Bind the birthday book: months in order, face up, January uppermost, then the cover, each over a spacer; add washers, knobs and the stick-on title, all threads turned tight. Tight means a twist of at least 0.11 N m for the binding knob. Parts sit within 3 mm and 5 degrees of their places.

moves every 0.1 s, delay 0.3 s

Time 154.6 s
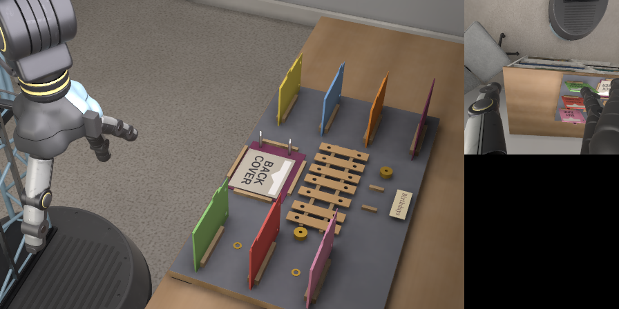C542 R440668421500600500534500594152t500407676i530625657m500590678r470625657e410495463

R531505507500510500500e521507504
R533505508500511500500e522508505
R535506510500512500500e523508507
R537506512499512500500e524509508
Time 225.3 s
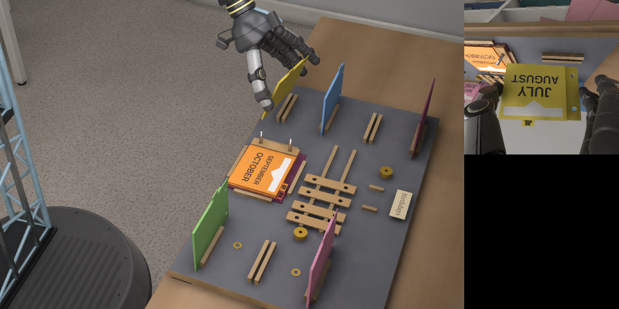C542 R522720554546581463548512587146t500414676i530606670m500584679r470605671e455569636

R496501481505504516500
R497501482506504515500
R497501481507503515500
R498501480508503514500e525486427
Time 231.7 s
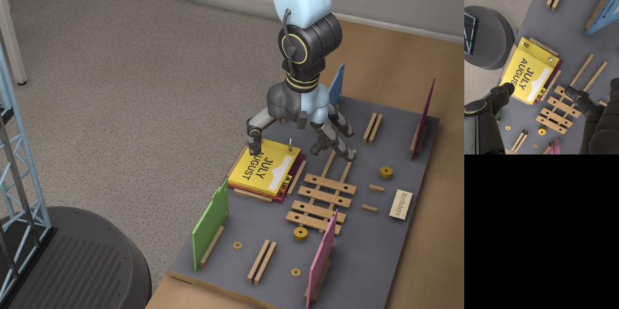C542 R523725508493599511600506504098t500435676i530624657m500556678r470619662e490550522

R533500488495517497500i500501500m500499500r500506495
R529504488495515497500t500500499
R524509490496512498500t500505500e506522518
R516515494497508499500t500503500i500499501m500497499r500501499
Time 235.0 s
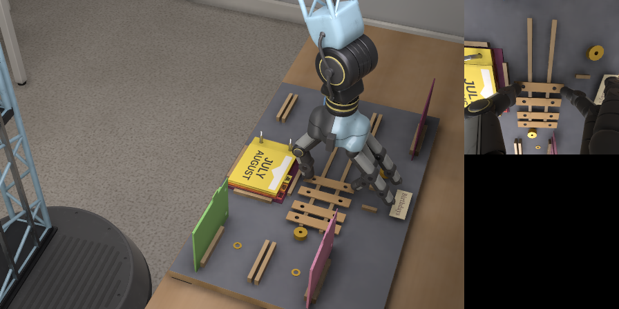C542 R545738500501600500593499463076t500448676i530617663m500547675r470617663e495570536

R498487501
R494480507
R485479516500501500500
R475480526
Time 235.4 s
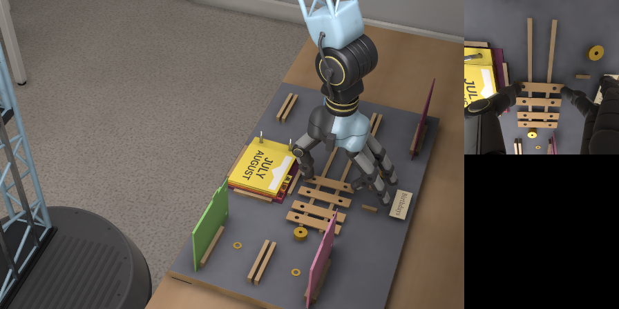C542 R545737500501600500593499463076t500448676i530612667m500547675r470611667e495569536

R468481533
R465482536500500501500
R463484537
R466488535
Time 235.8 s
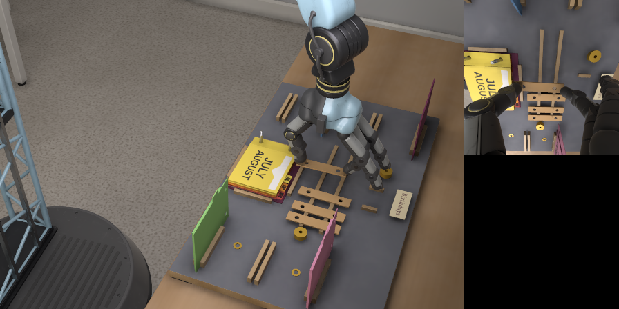C542 R539729506501600500593498462076t500448676i530612667m500547675r470611667e493558539

R470494531500501501500
R477502523
R486511513
R495512506
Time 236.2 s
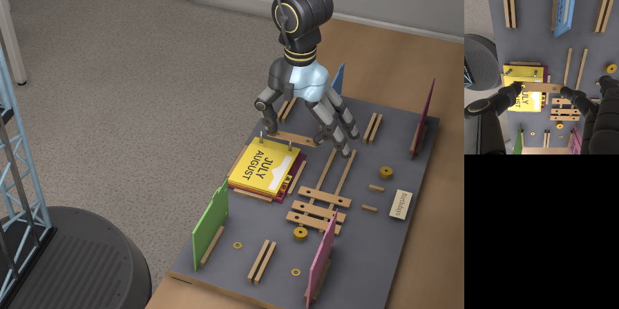C542 R526723519501600499593499462076t500448676i530612667m500547675r470611667e490545543

hold
R500501500
Re500500501
hold
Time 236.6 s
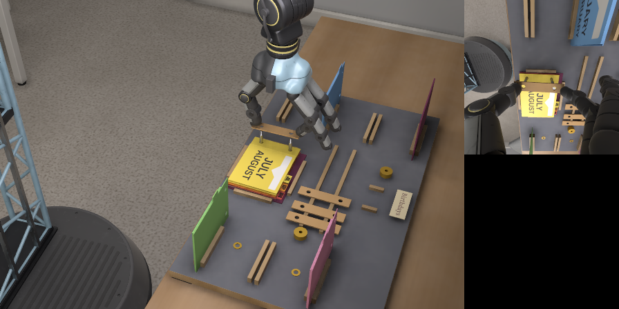C542 R518725527501600499592499461076t500448676i530612667m500547675r470611667e490545545

hold
R500502500500500501500
R500505500500499502500
R500507500
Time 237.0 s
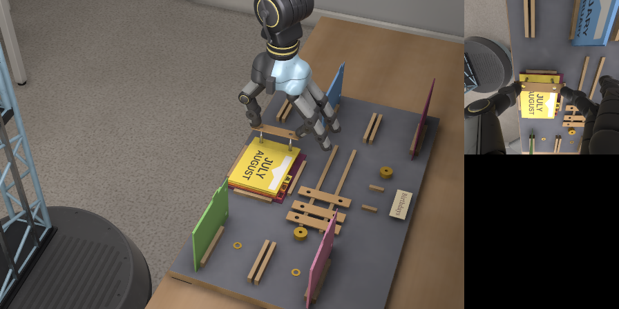C542 R518726527501600499592499461076t500448676i530611667m500547675r470611667e490545545

R500509500
R500511499
R500515500
R500516500
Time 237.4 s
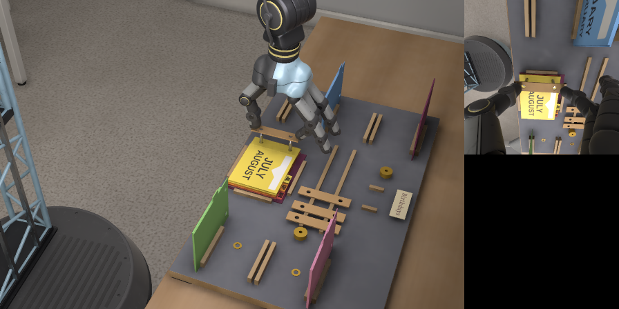C542 R518727527499600499593501462076t500448676i530611667m500547675r470611667e491547547

R500516500t500505500i500499501m500495499
R500511500t500502500i500499500m500498500
R500506500t500499500i500500499m500500501
R501502500i500501499m500500502
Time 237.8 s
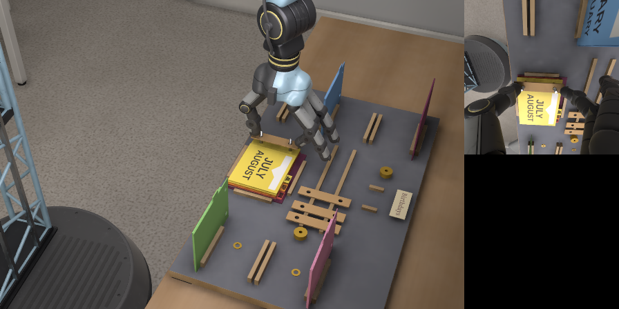C542 R518732527498600499593501462076t500448676i530611667m500547675r470611667e492552546

Rt500499500m500501502
Rt500499500m500502502
Rt500497500m500505501
Rt500494500i500504498m500508501r500504497
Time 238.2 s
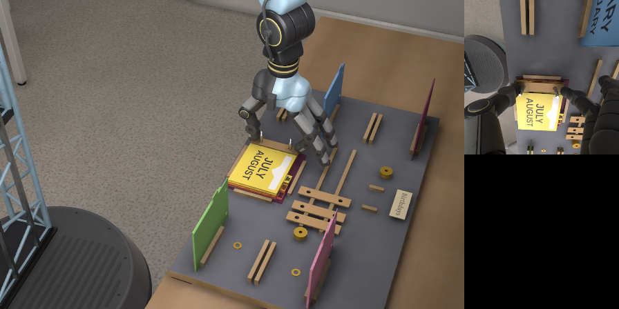C542 R518736527499600499593501462077t500447676i530611667m500548676r470611667e493555545

Ri500508495m500508500r500509494
Ri500509493m500503500r500510492
R499495500t500497500i500507494m500499500r500508494
R499486500r500503497
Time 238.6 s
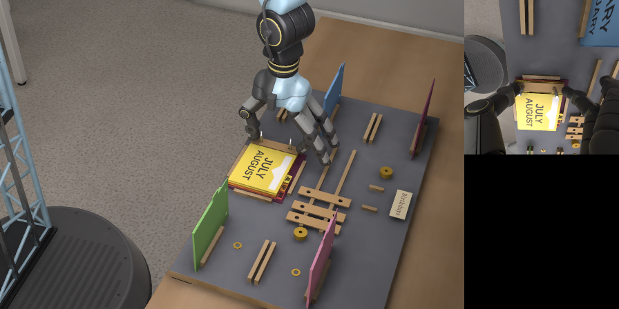C542 R518736527499600499593501462084t500444676i530613666m500552678r470612667e493555545

R500479498499499500500t500500501i500503497r500505496
R501476495498496499500t500503500r500505496e495480509
R501480490497493498500t500497500m500505500
R502486484496489496500t500493500i500501499m500509500r500501499
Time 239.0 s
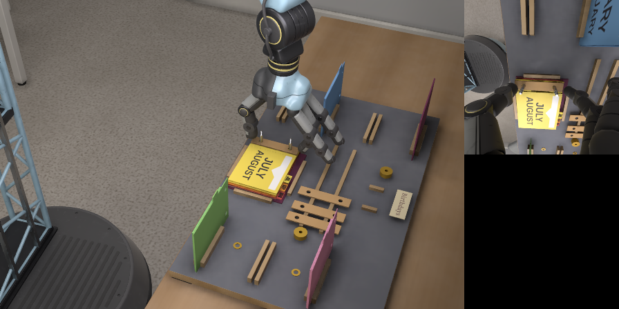C542 R518734527499600499593501462091t500440676i530622659m500554678r470620661e492553545

R501493477494486494500t500489500m500511500r500501499
R502494474493484493500t500488500m500511500r500502498
R501494473493484493500t500488500m500511500
R502493474493483493500t500488500m500511500
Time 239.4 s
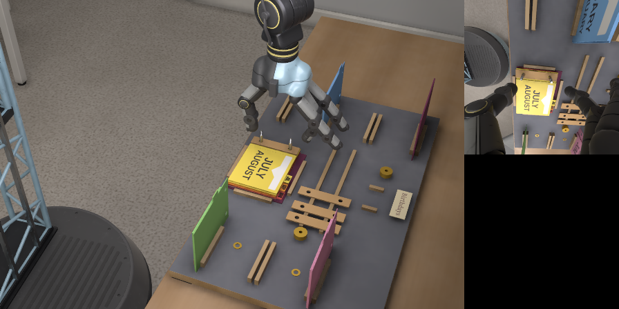C542 R519726523502600495596497471097t500438676i530624657m500558678r470623658e490545545

R502494473493483493500t500492500m500511500
R502494473493483493500t500492500m500511500
R501495473493483493500t500488500m500511500
R502494472493483493500m500511500
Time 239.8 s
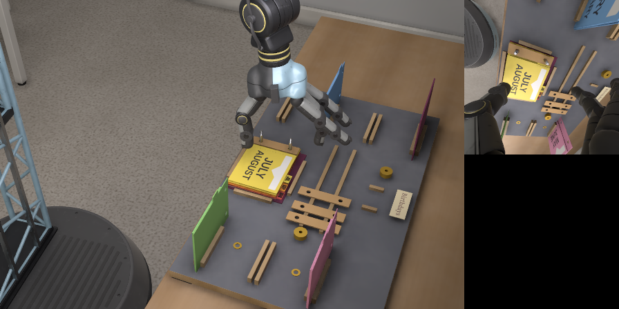C542 R520723512514598488599485494124t500425676i530624657m500572679r470623659e489542531

R501495472492483493500
R502494471492483493500t500497500
R501494471491484493500t500497500
R502494470491484493500
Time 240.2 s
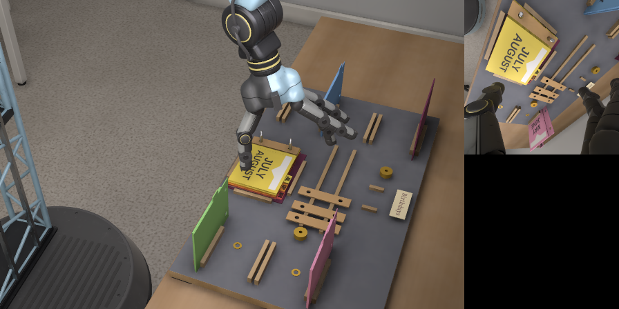C542 R521721501527595483595477520152t500412676i530624657m500588678r470623659e486540517

R502494470490485493500
R502494469489485493500e495506482
R502494468488485493500e497507486
R502494467487486494500e499509489
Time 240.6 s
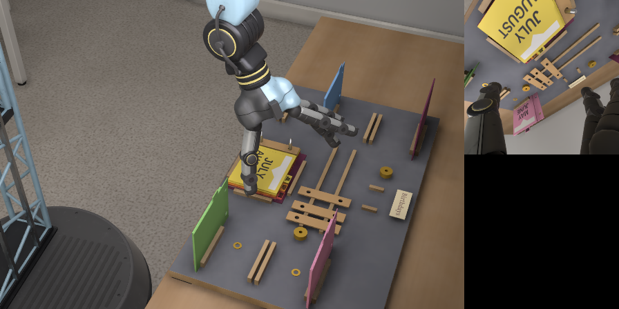C542 R523718489540589480585472545152t500408676i530624657m500591678r470623659e483541506

R503493467486487494500e501510494
R503493467486487493500e502512495
R502494467486488493500e504515498
R502493466485488493500e504516497
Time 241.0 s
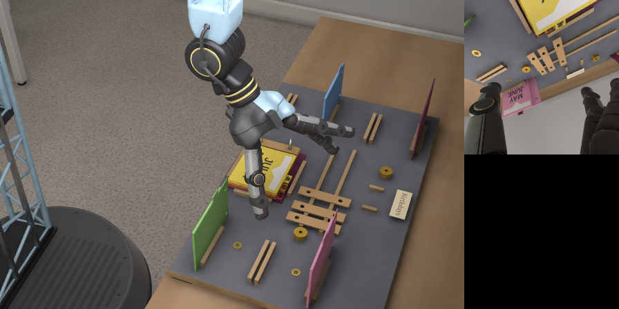C542 R524716478552582477572473564152t500408676i530624657m500591678r470623659e481543500

R503493466485488493500e504517497
R503494467485488494500e503519494
R503496469486490494500e502520492
R503498472487491494500e502522492
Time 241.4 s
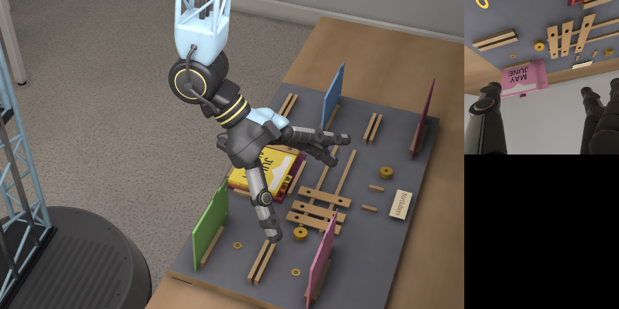C542 R526712463565571471555483582152t500408676i530624657m500591678r470623659e482548498

R504504478491493495500
R506509484494496497500
R505511492
R503507497
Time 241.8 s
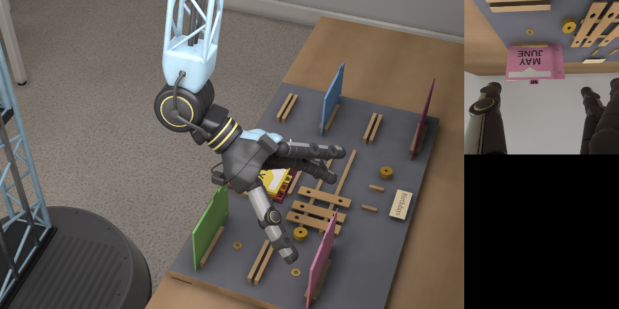C542 R527710450575559470541495591152t500408676i530624657m500591678r470623659e483556495

hold
R500499500500500500500
hold
R500501500
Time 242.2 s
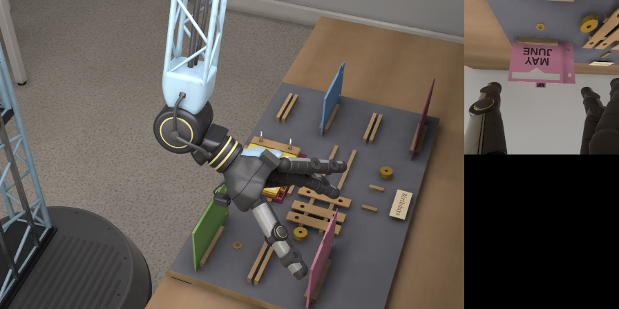C542 R529714446577556470537499593152t500408676i530624657m500591678r470623659e484563494

R501507500
R503514499
R504521498499499499500
R505525498
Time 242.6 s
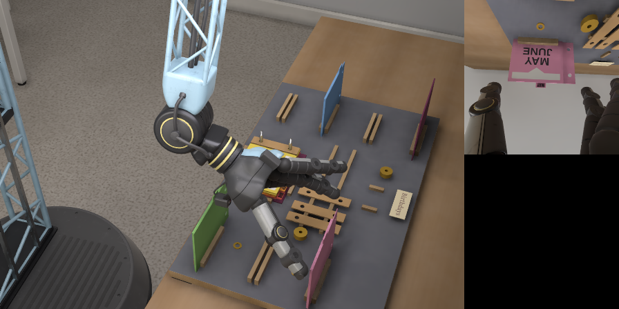C542 R529714446577556470537499593152t500408676i530624657m500591678r470623659e484563494

R505527498500500500500
R505526498
R503522499
R502517500
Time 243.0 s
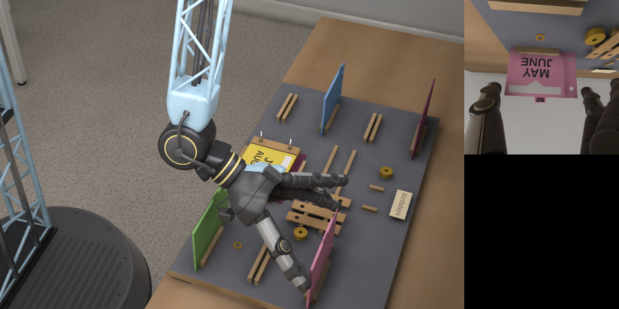C542 R531722445578555470536500593152t500408676i530624657m500591678r470623659e485571493

R502508500
hold
hold
hold
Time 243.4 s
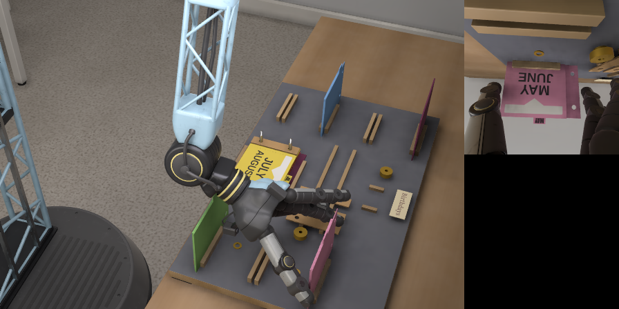C542 R533731445578555470537499593152t500408676i530624657m500591678r470623659e485579493

hold
R500500500t500503500m500496500r500502498
Rt500505500m500494500
hold
Rt500503499m500497499
Rt500503499m500497499
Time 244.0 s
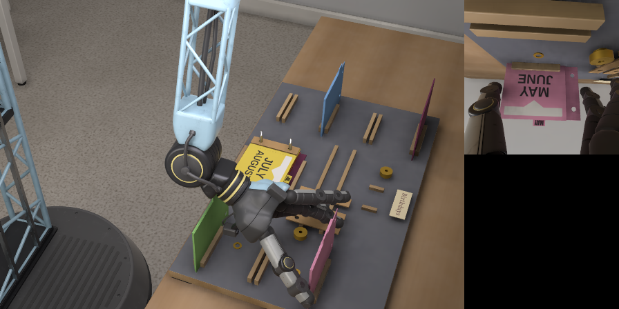C542 R533731445578555470537499593152t500410677i530624657m500588679r470623659e485580493

Rt500500499m500499500
Rt500502501i500498502m500495502r500501499
Ri500495504m500494503r500497502
R500495500t500505502i500494505m500492502r500495504
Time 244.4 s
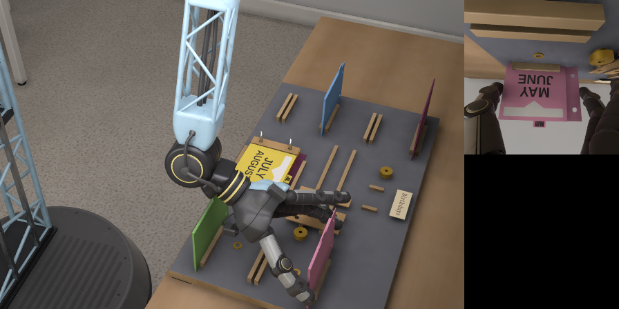C542 R533731445578555470537499593148t500413676i530624657m500584678r470622659e485580493

R500486500i500493506m500494501r500496503
R500477501i500494505r500499501
R499472502500500501500i500493505e499471502
R499471506500500504500i500492505r500501499e500464508
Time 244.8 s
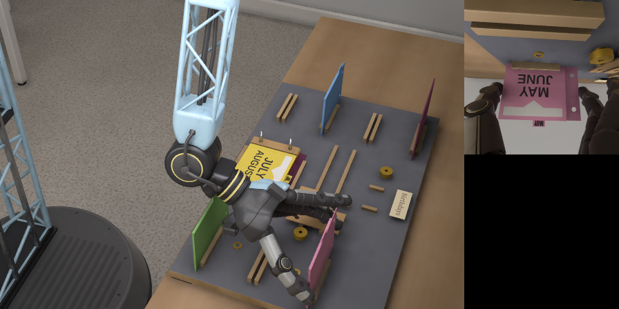C542 R533730445578555470537499593146t500413676i530619661m500583679r470615665e485580493

R497475512500501509500i500492505e502459517
R495478520500501514500
R494479525501502517500i500496503r500498501
R493481528502502519500r500497502
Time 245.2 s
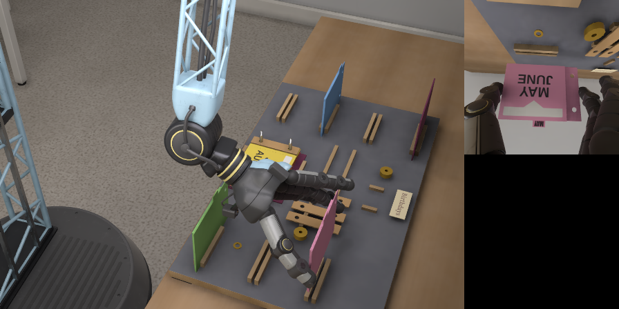C542 R532720446577557470537500593146t500413676i530612667m500583678r470614666e485569494

R493484529503502520500m500494502r500496502
R493489529504501520500r500496502
R493493529505502520500r500496502
R493498529506502520500r500497502
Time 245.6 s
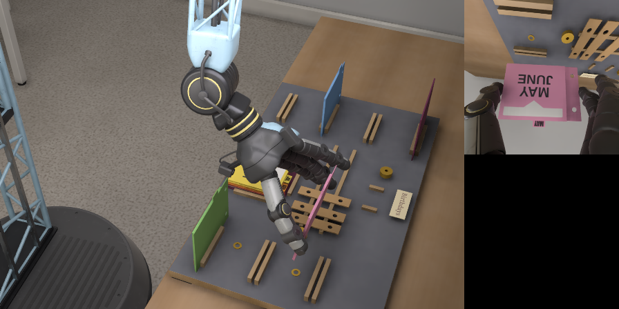C542 R529712456560574469537508592146t500414676i530606671m500583678r470611668e486551507

R493501529508502519500
R493505529509502519500
R493506529509502519500
R493508529510502518500
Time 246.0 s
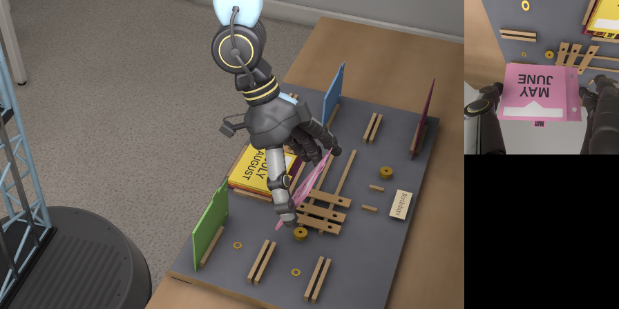C542 R526710468538589474536512592146t500414676i530605671m500583678r470606670e485538517

R494509529510502518500
R494510528510502518500
R494510529511502517500
R493510529511502517500
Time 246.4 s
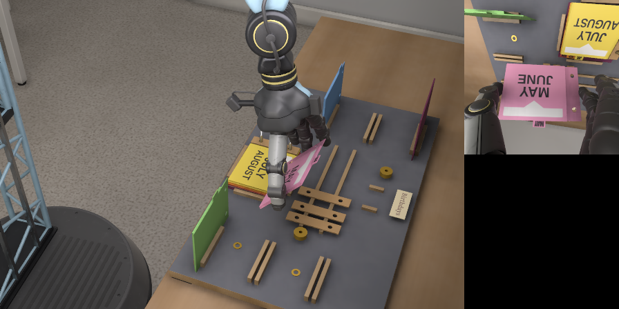C542 R523712478517597483536510593146t500414676i530605671m500583678r470606671e482535513

R493510529511502517500e503523485
R494511528510502518500e506528490
R494512529510502518500e506532489
R493511528510502517500e507535491
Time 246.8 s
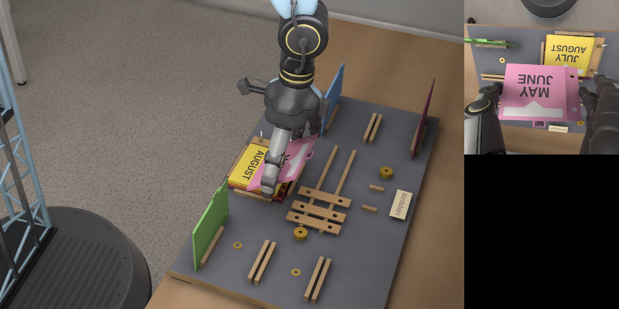C542 R519716492490599497536506593146t500414676i530605671m500583678r470606671e482540505

R493511528511502517500e507537494
R494512527510502516500
R494514524509501514500
R495516518507501511500
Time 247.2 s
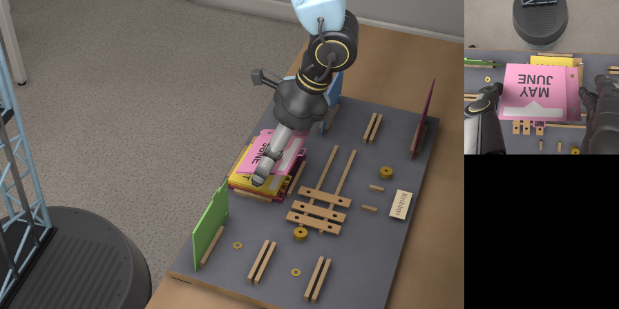C542 R516720502469595509537503593146t500414676i530605671m500583678r470606671e484551501

R497518511504501507500
R499515505
R499508502
hold
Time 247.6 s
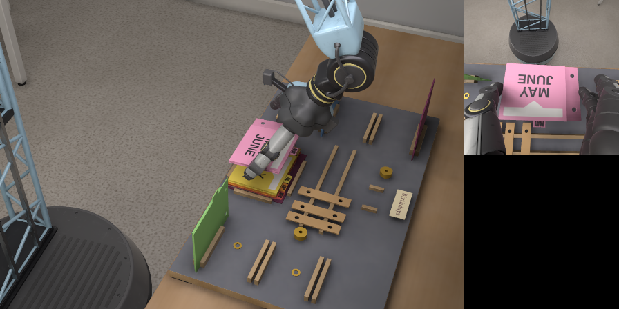C542 R513726512451584521539500592146t500414676i530605671m500583678r470606671e487566501

hold
R500500500
hold
R500503500501500501500
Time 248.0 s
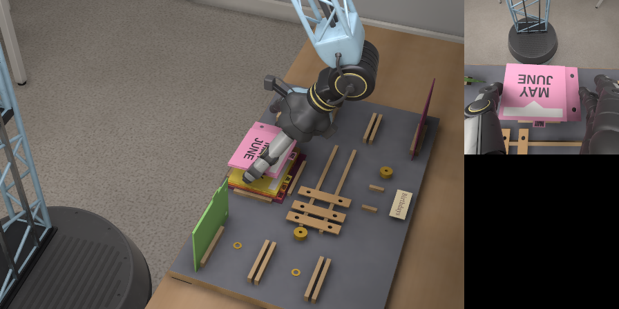C542 R512729513450584522539500592146t500414676i530605671m500583678r470606671e488572501

R499505499502500502500
R499508498502500502500
R500509499
R500510500500500499500
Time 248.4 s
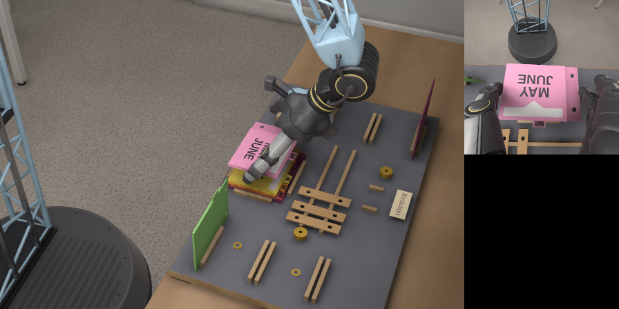C542 R513729513449583522539499592146t500414676i530605671m500583678r470606671e488572501

R500509501499500496500
R499509500497500493500
R498509500496500491500
R498508501496500491500
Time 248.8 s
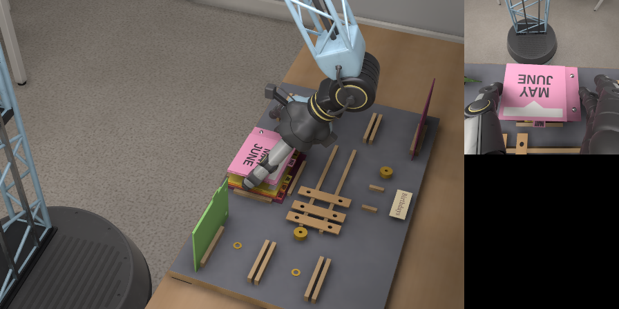C542 R512734513449583523539498592146t500414676i530605671m500583678r470606671e488577500

R499506501497500493500t500503501m500495501
R500504500498500496500t500501500m500498500
R499503500t500499500m500501500
R499502500
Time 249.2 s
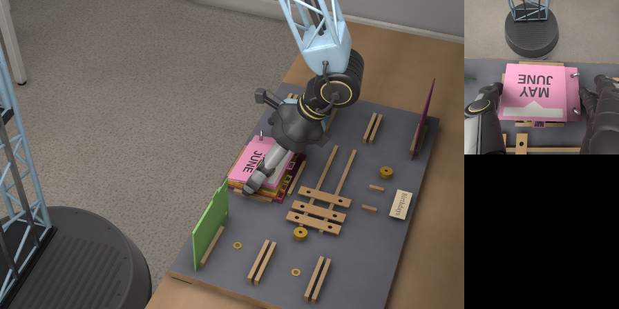C542 R512737513458589519539498592146t500414676i530605671m500583678r470606671e488573500

Rt500499500
Rt500499500m500501500
Rt500498501
Rt500498501
